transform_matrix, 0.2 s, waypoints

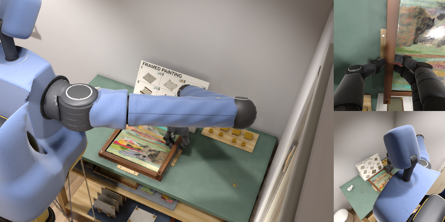R 571 -415 67, -1 2 -100, -1 100 2, 18, tips 0 -21 176, 15 20 178, -15 20 177. Base. Camera -646 -861 1571, 66 28 -70, 43 -90 5
matrix: -1.000 -0.008 -0.009 0.571 -0.008 1.000 0.020 -0.415 0.008 0.020 -1.000 0.067; gripper: 0.018; thumb: 0.000 -0.021 0.176; index: 0.015 0.020 0.178; middle: -0.015 0.020 0.177
base: 0.000 0.000 0.000

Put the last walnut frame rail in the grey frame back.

matrix: -1.000 -0.008 -0.008 0.570 -0.008 1.000 0.020 -0.413 0.008 0.020 -1.000 0.065; gripper: 0.003; thumb: 0.000 -0.004 0.169; index: 0.015 0.005 0.172; middle: -0.015 0.007 0.172
